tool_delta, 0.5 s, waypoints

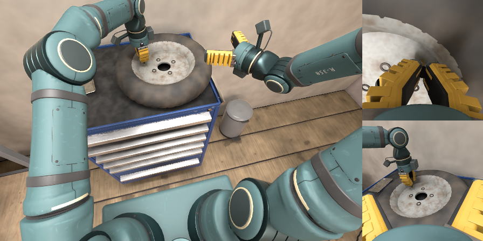R 110 332 455, -71 7 70, 70 2 71, 87. L -156 487 598, 0 100 0, -43 0 90, 3. Camera 574, 0 86 51, 100 0 0

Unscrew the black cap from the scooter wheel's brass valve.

R500500500500500500501 L500499501500500378497
